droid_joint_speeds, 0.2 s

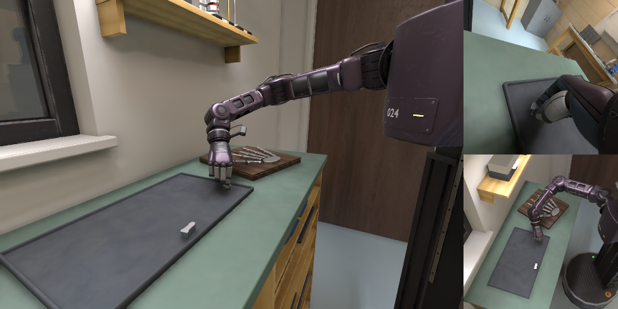R joints 78 51 -95 91 117 -58 -69, 469 -144 25, 0 0 -100, -11 99 0, 2, tips 12 27 105, 14 46 106, 6 37 62, -9 34 55, -18 33 50. Torso joints 629. Base. Camera 456 416 260, -1 -97 -26, -100 1 -2

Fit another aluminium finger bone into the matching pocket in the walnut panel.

[0.01, 0.01, 0.00, 0.01, 0.00, -0.01, 0.00, 1.00, 0.005, 0.004, -0.004, 0.000, 0.000, 0.000, 0.000, 0.000, -0.005, 0.000, 0.000, -0.005, 0.003, 0.000, -0.008, 0.000, 0.000, 0.000, 0.00]
